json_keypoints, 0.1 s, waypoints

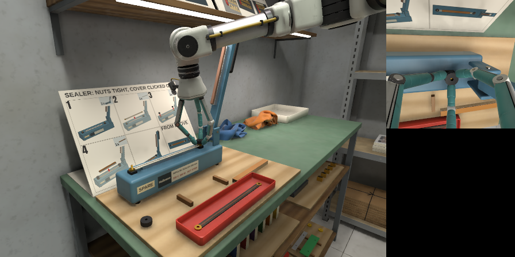R 638 -334 104, -1 -21 -98, -53 -83 18, 18, tips 0 -14 198, 15 8 200, -12 9 199. Camera 198 204 342, 63 -73 -28, -76 -65 0
{"arm": {"points": [639.5, -309.2, 221.5, 648.1, -318.4, 100.6, 628.2, -349.6, 107.5], "thumb": [0.0, -14.0, 198.5], "index": [14.7, 7.8, 200.0], "middle": [-12.2, 8.6, 199.3]}}

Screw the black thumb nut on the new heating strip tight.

{"arm": {"points": [640.4, -309.6, 222.4, 644.4, -324.7, 102.8, 632.7, -345.1, 107.4], "thumb": [0.0, -13.1, 198.0], "index": [13.1, 6.4, 199.0], "middle": [-10.3, 7.6, 198.3]}}
